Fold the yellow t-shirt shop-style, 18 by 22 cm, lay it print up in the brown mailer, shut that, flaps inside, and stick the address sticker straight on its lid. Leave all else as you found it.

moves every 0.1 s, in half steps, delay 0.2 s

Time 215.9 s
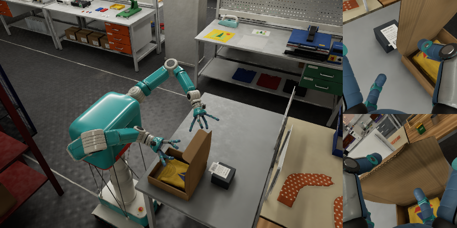C542 R495749451590527467470595496070t500458623i596500608m500542623r408500612e409694420 L542769519529553420454435440069t500542623i596500609m500459623r404500608e492725624

R482512460481470512500
R483514462481470512500e444524439
R485516461481470512500e446534438
R486520460481472512500e448540441
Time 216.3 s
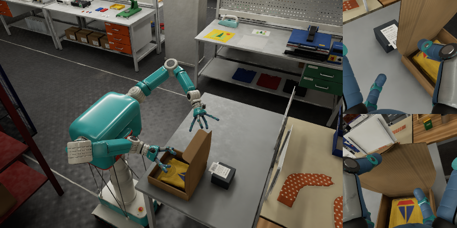C542 R491753442593532484465590476070t500458623i596500608m500542623r408500612e397697408 L542769519529553420454435440069t500542623i596500609m500459623r404500608e492725624

R488524459481472512500e449542448
R487528457481470512500e451544453
R489532456480470510500e457542459
R493536456480470510500e467534470
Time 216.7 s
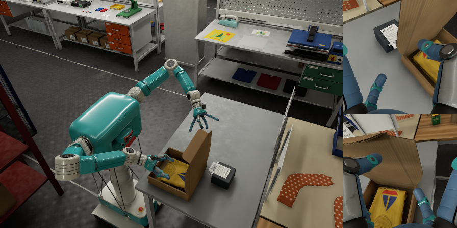C542 R489759434592539499465582456070t500458623i596500608m500542623r408500612e386706396 L542769519529553420454435440069t500542623i596500609m500459623r404500608e492725624

R499536458481470512500e478522484
R503530462481470512500e491504496
R507522470481470512500e505486509 L500496500499502498500
R517510480483472506500e522480516 L502496495498506496500
